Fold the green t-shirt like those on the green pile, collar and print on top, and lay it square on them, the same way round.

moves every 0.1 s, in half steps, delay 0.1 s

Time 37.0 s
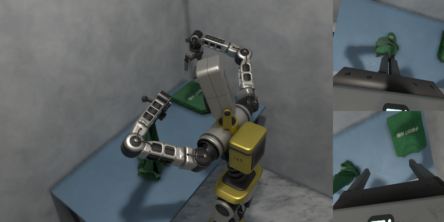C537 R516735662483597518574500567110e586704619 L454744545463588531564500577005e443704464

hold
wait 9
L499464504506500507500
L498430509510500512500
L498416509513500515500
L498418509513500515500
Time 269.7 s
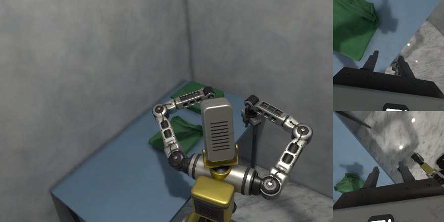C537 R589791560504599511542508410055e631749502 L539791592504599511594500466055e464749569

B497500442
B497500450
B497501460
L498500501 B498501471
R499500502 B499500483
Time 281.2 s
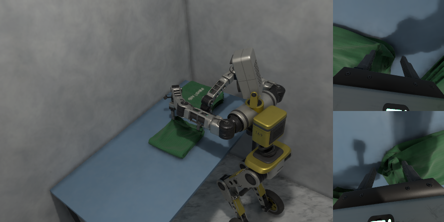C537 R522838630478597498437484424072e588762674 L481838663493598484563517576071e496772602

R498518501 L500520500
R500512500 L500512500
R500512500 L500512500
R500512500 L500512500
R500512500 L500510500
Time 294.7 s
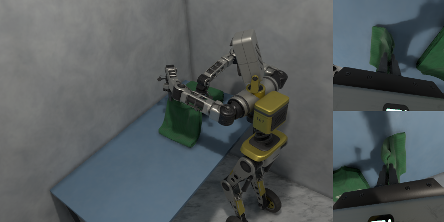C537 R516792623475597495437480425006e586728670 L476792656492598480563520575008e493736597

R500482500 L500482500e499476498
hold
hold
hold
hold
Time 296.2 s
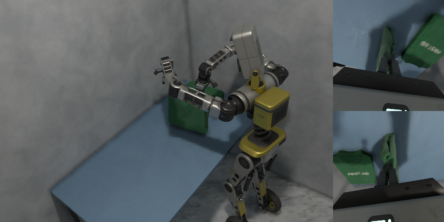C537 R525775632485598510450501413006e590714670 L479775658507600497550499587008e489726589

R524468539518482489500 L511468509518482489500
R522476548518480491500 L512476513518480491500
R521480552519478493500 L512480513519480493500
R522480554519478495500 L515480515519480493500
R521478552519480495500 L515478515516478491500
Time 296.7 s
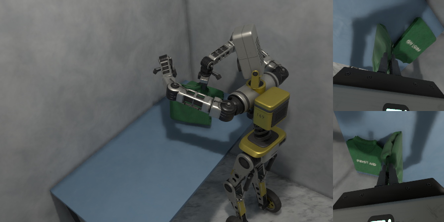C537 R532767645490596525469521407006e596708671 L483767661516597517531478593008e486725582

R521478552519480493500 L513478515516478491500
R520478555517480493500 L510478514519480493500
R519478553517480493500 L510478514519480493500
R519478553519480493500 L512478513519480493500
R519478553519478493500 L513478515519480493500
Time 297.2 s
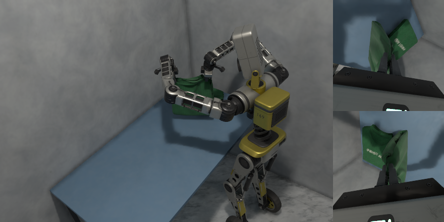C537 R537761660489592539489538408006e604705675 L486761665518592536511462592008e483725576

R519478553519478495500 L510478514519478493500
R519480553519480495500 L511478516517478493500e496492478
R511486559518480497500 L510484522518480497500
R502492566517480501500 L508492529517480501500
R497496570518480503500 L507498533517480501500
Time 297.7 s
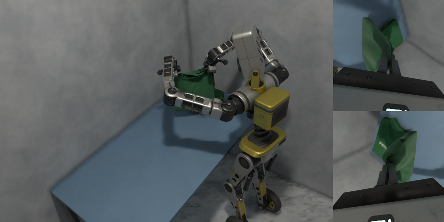C537 R541756675484584551508553416006e613703679 L489756670513583554492447584008e482723570

R497496570518480503500 L509496533517480501500
R496496568518480503500 L509496531518480503500
R497496570518480503500e540508516 L509496531518480503500
R497494570518478503500 L509496531518480503500
R496494568518478503500 L507496531518480503500
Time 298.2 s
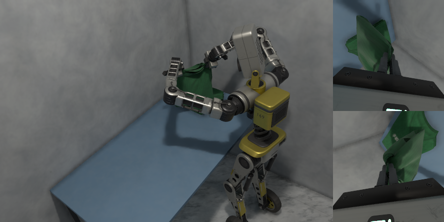C537 R540755695471575560521566428005e623706684 L491755679499574567478434572008e482723571

R496496568518480503500 L509494531518480503500
R496496568518480503500 L509494531517478501500
R498494567518480503500 L508494529517480501500
R496494568516480504500 L506496529518480503500
R490496565514484506500 L502496535514482504500
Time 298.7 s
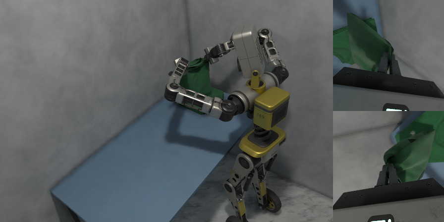C537 R539754713456564563531577444005e633711689 L493754687483563576468424556008e484721575

R483498563512488507500 L496498543512486505500
R478500562510488507500e502514506 L492500544510488507500e517498539
R476500563510488507500 L491500542510488507500
R478498562510488507500 L492498544510488507500
R478498562510488506500 L492500544510488506500
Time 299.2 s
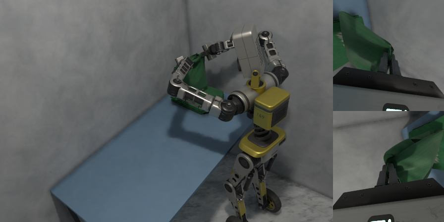C537 R533754731445554563533584456005e636716691 L492754699470553579467416544008e489720585

R478498562510488507500 L492500544510488506500
R478498560512488507500 L493498541512488507500
R478498560512490507500 L493498541512488507500
R477498558510490507500 L491498542510488507500
R477500550508492506500 L486502539508492506500
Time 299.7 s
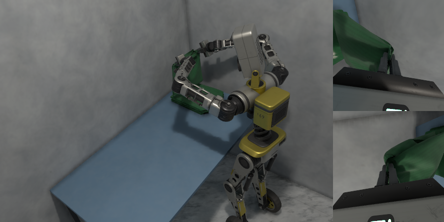C537 R527753748436545562532589468005e632722693 L490754711458544580468411532008e495724596

R477502542508496506500 L481502537508496506500
R473502537508500506500 L476502534509496508500
R473502537508500506500e462514496 L476504534507496509500
R476502538508500506500e461512494 L478504533506498507500
R477502536506500507500 L478502531508498506500
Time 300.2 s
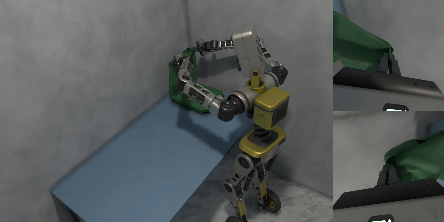C537 R520754759432537563528593475005e623727693 L484755721452536580472407526008e501729605

R477504527506500507500 L480502526
R479504523 L481504522503500503500
R483504519503500503500 L482504518505500505500
R484502517503500503500 L484506515
R490502509 L490502509
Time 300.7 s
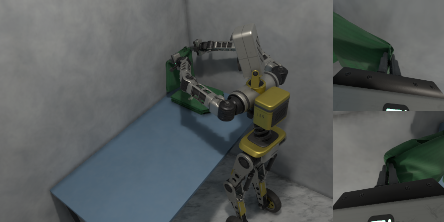C537 R515756766430532564524595478005e614731691 L479756727451531581476405521008e506733610

R497500503502500501500
hold
hold
hold
L500498500501500502500
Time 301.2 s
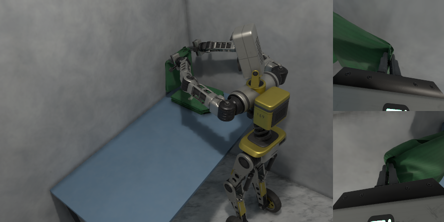C537 R514756767430531564523595479005e611733690 L478756728451531581476405521008e507734611

R501498502 L500498500
hold
hold
R500498500
hold
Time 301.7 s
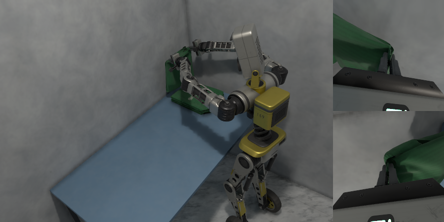C537 R514756767430531564523595479005e611733690 L478756728450531581476405521008e507734612

hold
hold
hold
hold
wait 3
R497506503500498500500 L500506500502496499500
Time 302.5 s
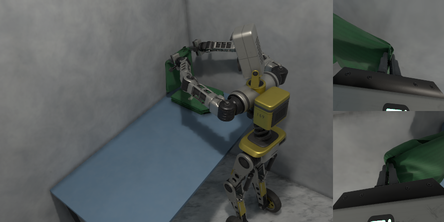C537 R514756767430531564523595479005e611732690 L478756728450531581476405521008e507734612

R491512507500494500500 L499512498502494499500
R490516509500494500500 L500516500500494500500
R490514507502494501500 L498514501501494502500
R490512507502494501500 L499514498501494502500
R492514509502494499500 L501514498500494500500
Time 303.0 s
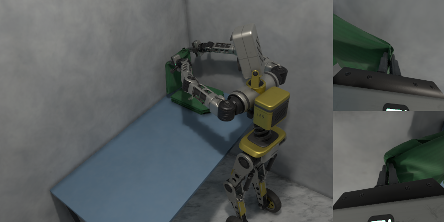C537 R512759768427531561524595480005e608737689 L478760728446530579476405520008e509736613

R497518505 L502516499
R501518502 L500518500502498499500
R500516500 L500516500
R499518498 L500516500
R500518500 L500518500
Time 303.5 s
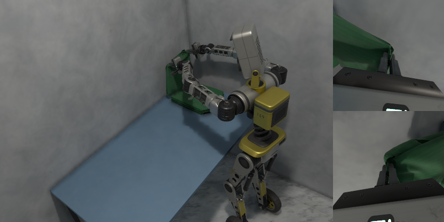C537 R511764769426531559525595481005e606742688 L478764728445530578475405519008e510738614

R502518499 L501518498
R503518497500500500500 L503520495500500500500
R507520494498500499500 L504520493498500499500
R508522491497500497500 L509522493497500497500
R510520493499500496500 L509520493
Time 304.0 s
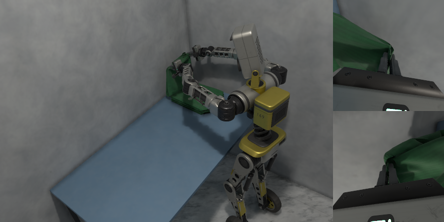C537 R512769768426533559525595480005e607743689 L479770727445532577474406520008e509741613

R507512496499500498500 L505512496499500498500
L501504498
hold
R500500500
hold
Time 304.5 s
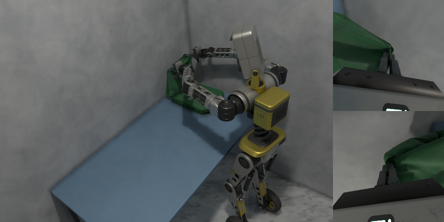C537 R513772767427534559527594479005e609742690 L480772726446533577473406521008e508741613

hold
hold
hold
hold
hold
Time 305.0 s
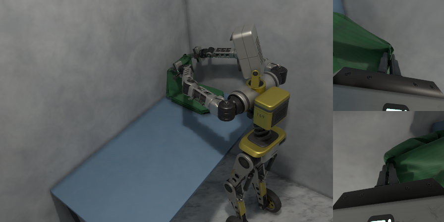C537 R513772767427534559527594479005e609742690 L480772726446533577473406521008e508741613

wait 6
R507510494499500498500e504486501 L505510495
R513522488e519484507 L511522488499502498500e490498494
R517526487497502497500 L513526486499502496500e488498493
R514528484 L513524488497500497500
R516528483497502497500 L516528485497500497500
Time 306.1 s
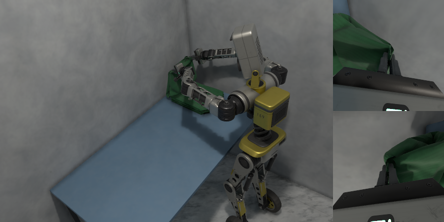C537 R516776765428536559528593477005e612740691 L482776724447535577471407522008e506741611

R520528482496502495500 L516528483497502497500
R521524479496500495500 L518526482496502495500
R521524479496500495500 L520526482496500495500
R522526481497502497500 L518526482496500495500
R521528479497502497500 L517526481496500495500
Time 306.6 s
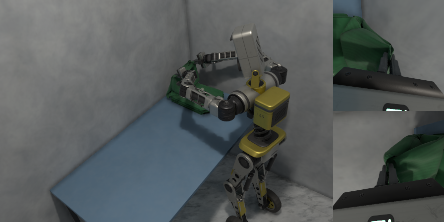C537 R521783760430541558532591473005e621744694 L487784719449540576468409526008e503743609

R523528477496502495500 L521528479495500495500
R524530476496502495500 L523530479495500495500
R524532476496500495500 L523532477496500495500
R524532476496500495500 L524532476497502497500
R524532474496502495500 L524530476497502497500
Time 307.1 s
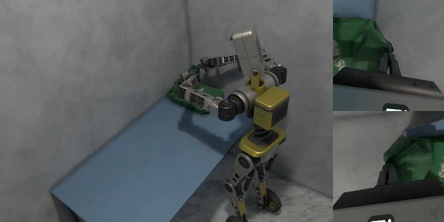C537 R528791753433546558535589470005e629748695 L493792713451545575464412530008e501745607

R526532476496502495500 L523530477496500495500
R526532476496500495500 L525532478495500495500
R528532475495500495500 L527532478495500495500
R528532475495502495500 L526532476496500493500
R524530474496502495500e521500500 L523530477496502495500
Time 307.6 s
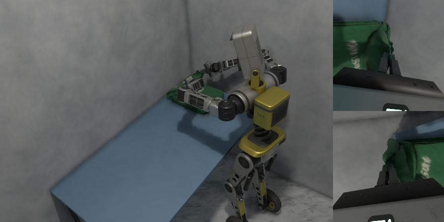C537 R535800747436551557538586466005e636751695 L500801707454550573461414534008e499748605

R515518485e509496502 L515518485497502497500e500502500
R505506496e500500500
Re500498500
hold
R499498498499500498500
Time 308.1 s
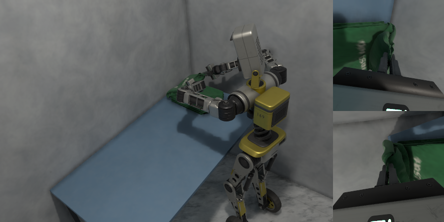C537 R538804744437553557539585465005e639752695 L503804705456552573459416536008e498748604

hold
R500500500 L500500500
hold
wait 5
R499500502 L498500501 B499500500
R497500505 L497500505 B497500500
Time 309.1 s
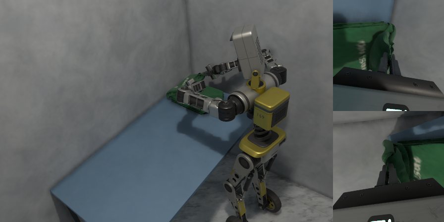C537 R538803744437554557540584464005e638751695 L503804705456552573459416536008e498749604

R494500508 L494500508 B495500500
R490500509 L493498510 B493500500
R489500513 L487500514 B491500500
R488498516 L486500516 B489500500
R485498519 L485500519 B488500499
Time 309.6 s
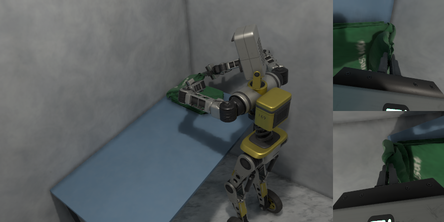C537 R538804744437554557540584464005e638751693 L502804705456552573459416536008e501749603

R483498521 L485498521 B487500499
R484500523 L483500521 B485500500
R482500524 L481500522 B484500500
R481500522 L482498524 B484500500
R482500524 L480498524 B485500500
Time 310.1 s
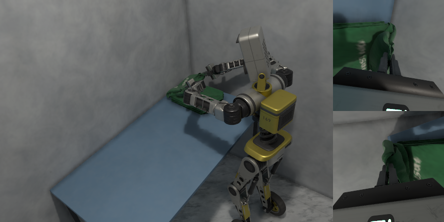C537 R538804744437554557540584464005e635751686 L503804705456552573459416536008e509750600

R482502524 L482500524 B486500500
R483500521 L483500521 B486500499
R485500519 L485500519 B487500499
R487498518 L486500516 B488500500
R488498516 L488500516 B490500500
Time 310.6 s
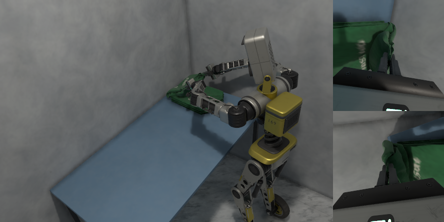C537 R538804744437554557540584464005e631750679 L503804705456552573459416536008e519752597

R491500513 L491500511 B492500500
R494500510 L494500508 B494500500
R495500505 L495500505
hold
hold
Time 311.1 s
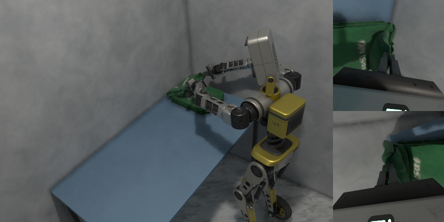C537 R538803744437553557540585464005e629750674 L503804705456552573459416536008e525753596

hold
hold
hold
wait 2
R508510491 L508510491
R516522483500498500500 L518520482500498500500
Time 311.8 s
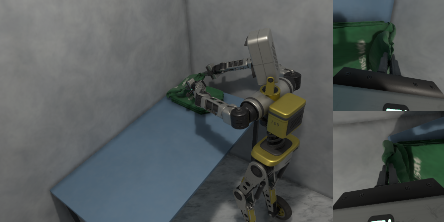C537 R538804744437553557540585464005e628750674 L503804705456552573460416536008e525753596

R521526477498498501500 L521524477
R521526477498498501500 L519524478498498501500
R519524478498498501500 L519524478
R519524478498498501500 L519524480498498501500
R519524478 L519524480
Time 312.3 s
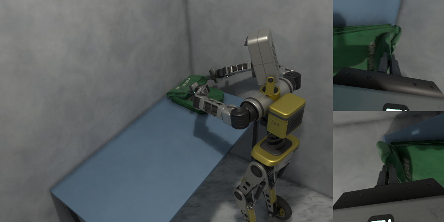C537 R543810739436554555540584464005e637754676 L508810700455553572460416536008e522755594

R521526477500496500500 L521524479498498501500
R523528477498496501500 L523526477
R524530474 L526530474500498500500
R526530474498498501500 L526530474
R526530474 L526530474498498501500
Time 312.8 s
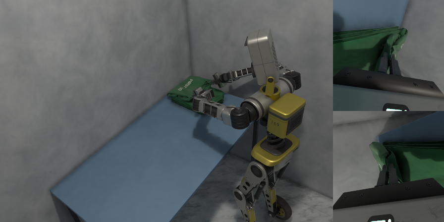C537 R550818732435554553540584464005e646760676 L515818693453553571460416536008e520758592

R526530474499496502500 L526530474
R526528474 L524528476499498502500
R521524479498498501500 L521526479
R516522485498498501500 L518522484498498501500
R515520487498496501500e518524491 L515520487e508502506
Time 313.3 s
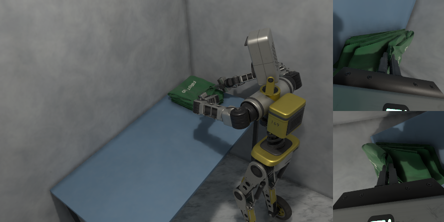C537 R556825726433554551540584464005e655766675 L521825687451553569460416536008e520763591

R515520487e520526490 L515518487500496500500e510498507
R515520487500498500500 L515518487500496500500e510498507
R513518488500498500500 L513518488498498501500e508500506
R508512491 L508514491e505500505
hold
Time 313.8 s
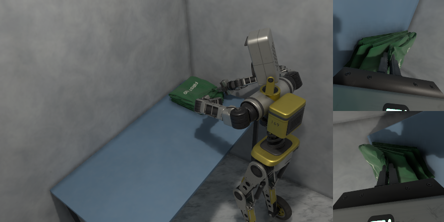C537 R560829723431553549539585464006e659772672 L524829684449552568461415535008e523763593

R502506499
L503506497
hold
R502504499498500499512 L503506497498500499511
R500502500 L502502499497500497500
R499500502497500497515e496498501 L500500500496500495515
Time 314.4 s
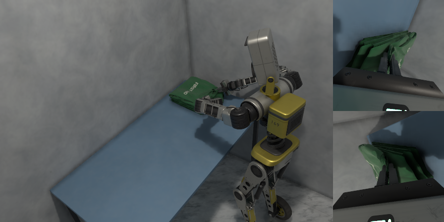C537 R560829722431553549539585464013e660772672 L524829684448552568461415535013e523763593

R495494504 L497496503
R497498503497500497500 L497498503495500497500
R501498498496500495500 L501498498495500495500
R512500490495502491500 L511500488495502491500
R520502482493502491500 L520502482493502490500
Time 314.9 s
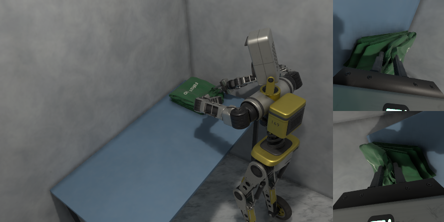C537 R559828723432556548541583462028e659770673 L524828684450555567459417538028e522761593

R523502479493502491503 L525500478493502491503
R525502478493502490500 L525500478493502490500
R528504475492504488497 L526502476492502488500
R528502475492504488500 L526502476493502490500
R526498476492502488505 L526502476491502490500
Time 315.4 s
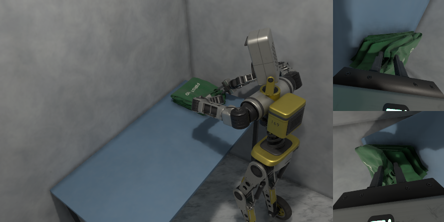C537 R566828717439564546548576457027e664766674 L530828678457563564452424543030e519759591

R519482480490502488500 L522486481490502488500
R511462488488500487503 L513464488487502485504
R506448492487500485500 L505446495487500485500
R505446495487500485500e491454511 L505444495487500485505
R500444500485500485500 L502442499485500485500
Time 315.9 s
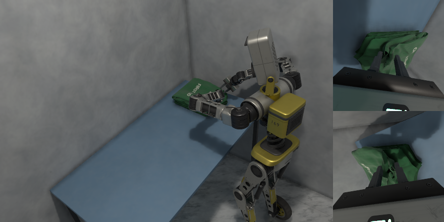C537 R570823713447574541555567450034e666758675 L535823674465573559445433550034e515752589

R494436508484498488504 L493436506484498488500
R489432512484498488500 L488432510484498488500
R486430510484498488500 L489432512484498486505
R488430508482498488500 L489432512484498486500
R488432510482498488500 L491432511484498488500
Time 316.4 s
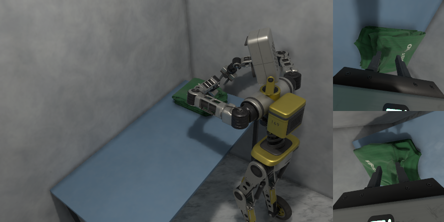C537 R569804714458586528564550442038e661748678 L534804675476585546436450558041e513741588

R492454509489498491500 L494452508490498493500
R497480503496498495503 L497482503
hold
L500500500500500500500
hold
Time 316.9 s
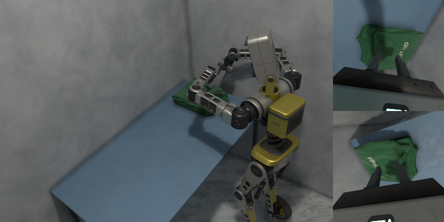C537 R567794715463591520568541439041e655743678 L532794677481590539432459561041e515737589

hold
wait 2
R497516497494500500497 L502516508500502494500
R492530494487498499500 L504532515502504485497
R490538493485496498500 L504538520501504481500
R489536491485496498500 L504536520501504483500
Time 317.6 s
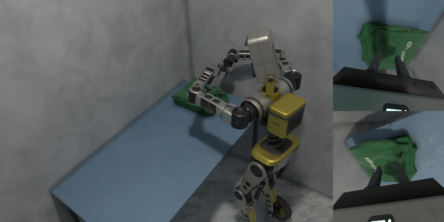C537 R566798715464592514569537437038e653745678 L533798679488591540431464562038e515740590

R491534490487498498500 L505534519503504482500
R491534490487498498500 L505534519503504482500
R491534492485498498500 L505536517503504482500
R491536492485496498500 L505536517501504483500
R491536492487496498500 L505534519501504483500
